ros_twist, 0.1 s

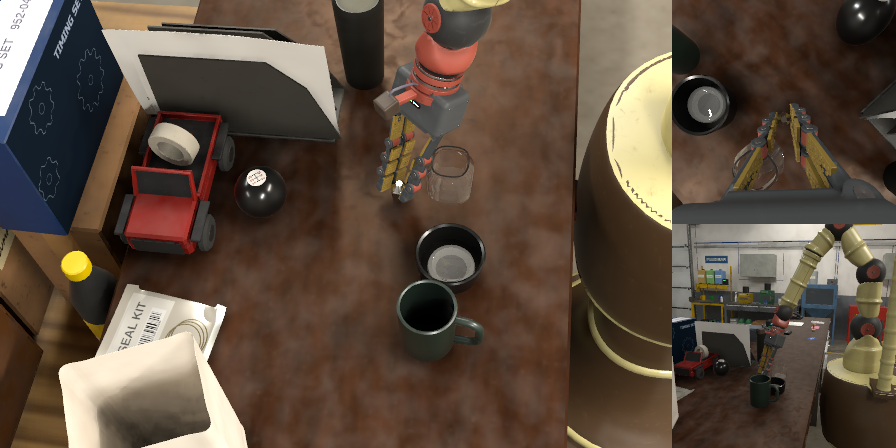R 456 97 34, 24 28 -93, 76 -65 0, 20. Camera 341 805 1149, 15 -49 -86, -98 -15 -9

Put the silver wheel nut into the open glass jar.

twist: {linear: {x: 0.003, y: 0.001, z: 0.091}, angular: {x: 0.00, y: 0.00, z: 0.00}}
gripper: {position: 0.011}
